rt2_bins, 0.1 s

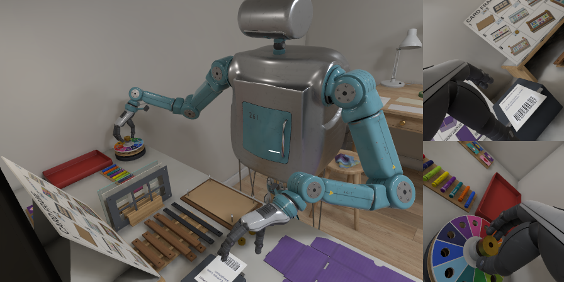R 319 -694 914, -1 -1 -100, 99 -14 -1, 39, tips 14 19 124, 24 73 125, 7 74 125. L 496 198 948, 46 -12 -88, -85 23 -48, 96, tips 15 12 123, 21 -106 124, 4 -106 125. Base. Camera 849 511 1496, -60 -66 -46, -71 70 -8

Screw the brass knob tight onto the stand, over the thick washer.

0 128 128 128 128 128 163 151 128 128 128 128 128 128 128 128 128 128 128 128 128 128 128 0 128 128 128 128 128 128 128 128 128 128 128 128
